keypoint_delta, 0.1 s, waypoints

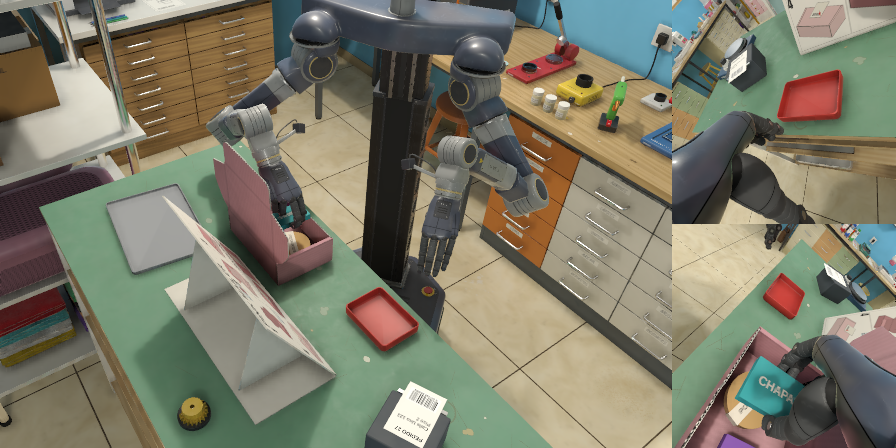R -88 958 1096, 0 100 1, 58 1 -82, 50, tips 15 13 124, 24 78 125, 6 78 125, -10 43 56, -22 42 51. L 236 969 988, 0 100 0, 31 0 95, 96, tips 15 12 123, 21 -106 124, 4 -106 125, -13 -107 122, -28 -104 102. Base. Camera 1068, 2 67 74, 100 -3 0

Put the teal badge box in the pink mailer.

R505507492508499487492499510t500517498i499492499m500492498r500500500l501499500 L500500502499501497498498497 B500499500
